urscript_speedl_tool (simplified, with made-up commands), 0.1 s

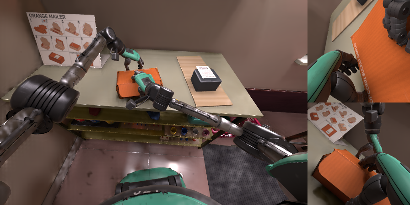R -74 363 372, -30 84 45, -37 -54 76, 89, tips 13 -2 125, 21 102 125, 4 101 125, -13 101 122, -28 99 105. L -110 374 537, -8 98 17, -95 -3 -30, 50, tips 15 -14 124, 22 -78 125, 4 -79 126, -13 -80 122, -27 -82 110. Base. Head -7 44. Camera 439, 1 79 61, 100 -2 0

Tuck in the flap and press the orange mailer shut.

right: speedl(in_tool([-0.011, 0.081, -0.041, -0.37, -0.01, -0.02]), a=5)
right: rq_move(79)
right: set_thumb([0.000, -0.018, 0.002])
right: set_index([0.000, 0.000, 0.000])
right: set_middle([0.000, 0.000, 0.000])
right: set_ring([0.000, 0.000, 0.000])
right: set_little([0.000, 0.000, 0.000])
left: speedl(in_tool([0.000, 0.000, 0.000, 0.00, 0.00, 0.00]), a=5)
left: rq_move(124)
left: set_thumb([0.000, 0.000, 0.000])
left: set_index([0.000, 0.000, 0.000])
left: set_middle([0.000, 0.000, 0.000])
left: set_ring([0.000, 0.000, 0.000])
left: set_little([0.000, 0.000, 0.000])
set_base([0.000, 0.000, 0.00])
set_head([0.00, 0.00])
